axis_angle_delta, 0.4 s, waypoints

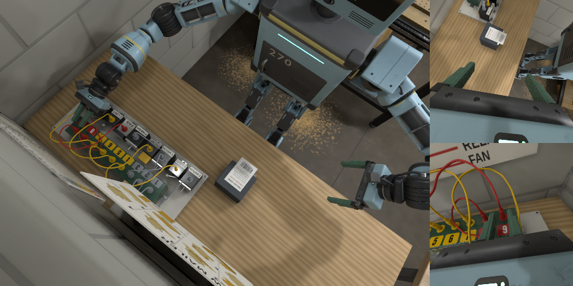R 699 -510 125, 91 -1 -42, 0 -100 1, 25. L 386 327 338, 10 -58 -81, -99 -16 -1, 110. Base. Camera 775 92 1140, -30 -14 -94, -60 79 7

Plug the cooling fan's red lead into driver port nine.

right position: -8.4 1.0 11.2; rotation: 0.04 0.06 1.00 6.7
left position: -0.1 0.0 -0.1
base: 0.0 0.0 0.0
